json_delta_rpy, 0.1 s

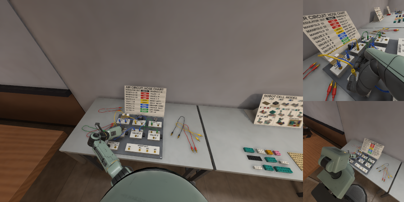R 610 341 52, 64 24 -73, 28 -96 -7, 13, tips 23 34 129, 23 79 130, 8 53 89, -14 48 79. Base. Head 3 44. Camera 112 5 889, 72 4 -70, 5 -100 0

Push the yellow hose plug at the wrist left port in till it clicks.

{"arm": {"position": {"x": -4.6, "y": -3.3, "z": 11.4}, "rotation": {"roll": 0.0, "pitch": 0.0, "yaw": 0.3}, "middle": {"middle_x": -0.1, "middle_y": 0.4, "middle_z": 1.0}}}
